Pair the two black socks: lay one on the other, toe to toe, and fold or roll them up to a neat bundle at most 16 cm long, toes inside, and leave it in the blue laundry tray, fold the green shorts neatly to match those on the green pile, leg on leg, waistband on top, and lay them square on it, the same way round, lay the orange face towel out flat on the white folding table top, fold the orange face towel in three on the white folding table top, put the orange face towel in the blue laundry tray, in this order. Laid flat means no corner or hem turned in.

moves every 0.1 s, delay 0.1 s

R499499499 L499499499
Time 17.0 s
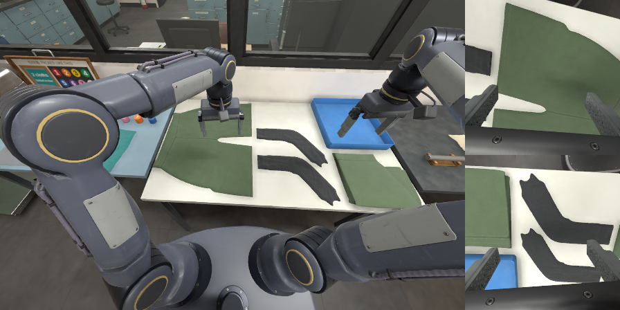C555 R598596335500600500400500493110e578535260 L493610349500600500400500493110e450538285 E495555

E491497
E467490
E434481
E401472
E378465
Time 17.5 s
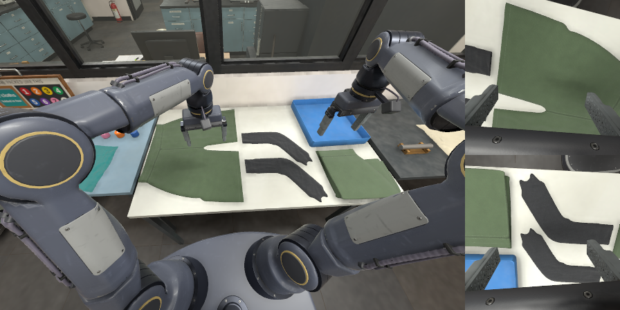C551 R573597354500600500404500471110e570536275 L467611344500600500404500471110e439539272 E483551

E368462
E375464
E397471
E432480
hold
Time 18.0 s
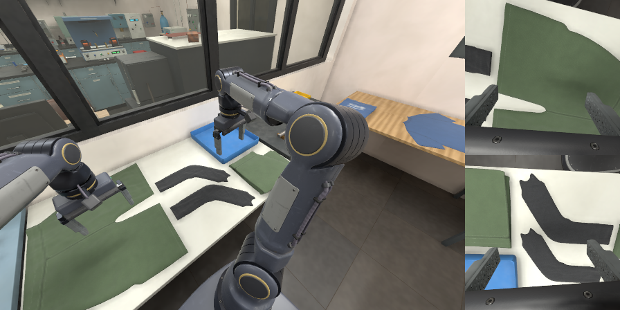C541 R486601370500600500440500420110e530540305 L407615300500600500440500420110e426543225 E447540

hold
hold
hold
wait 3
E507500
E525500
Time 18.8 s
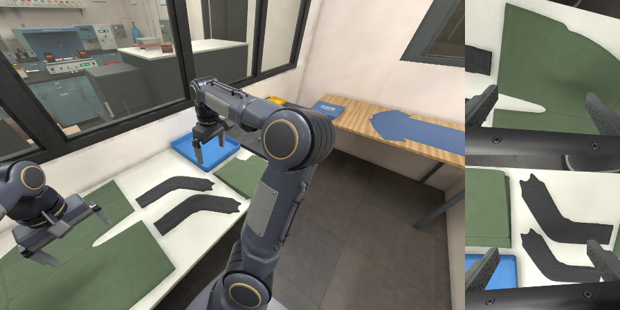C540 R483601370500600500442500419110e528540306 L405615298500600500442500419110e427543223 E445540

E552500
E581500
E609500
E633500
E651500
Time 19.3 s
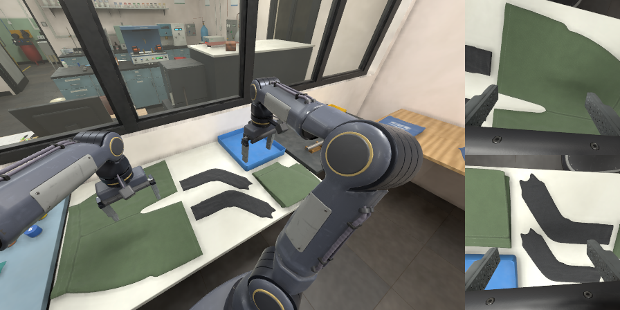C540 R556601360500600500409500459110e563540282 L452615336500600500409500459110e434543261 E475540

E664500
E669500
E669500
E663500
E651500
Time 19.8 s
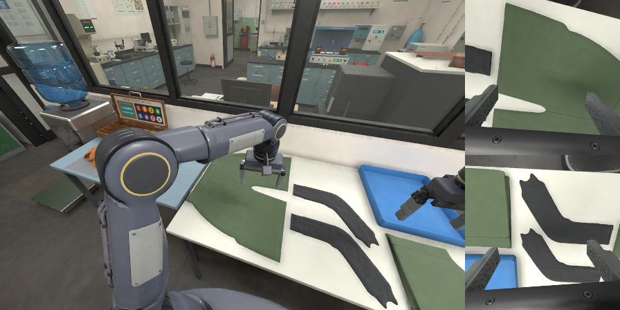C540 R634601279500600500407500538110e583540220 L546615338500600500407500538110e479543300 E522540

E630500
E605500
E577500
E546500
hold
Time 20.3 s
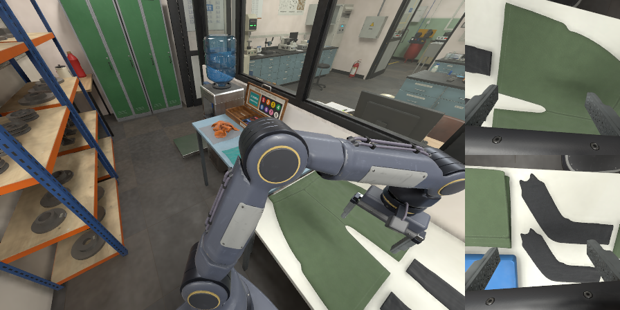C540 R641601200500600500442500581110e566540178 L597615297500600500442500581110e520543301 E554540

hold
hold
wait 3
E499501
E487503
E464508
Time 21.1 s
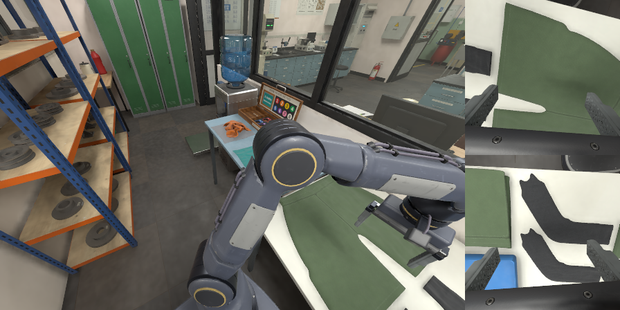C541 R641601201500600500441500581110e566540179 L597615298500600500441500581110e520543301 E553540

E433515
E401523
E374529
E354533
E344535
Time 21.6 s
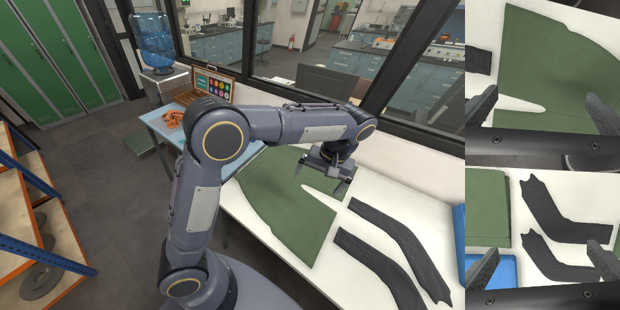C547 R637599274500600500409500542110e582538217 L551613337500600500409500542110e482541302 E524547

E344535
E355532
E374528
E403522
E437514
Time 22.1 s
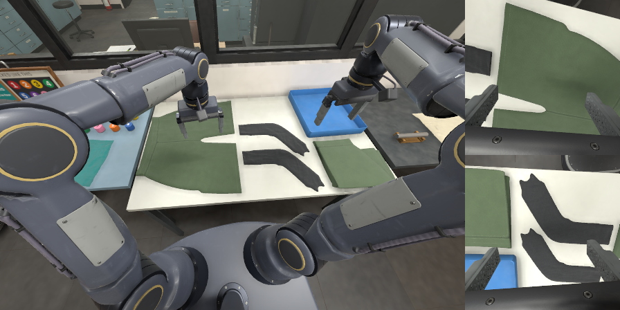C557 R571595356500600500405500469110e569534278 L465609344500600500405500469110e438537272 E482556

hold
hold
hold
hold
hold
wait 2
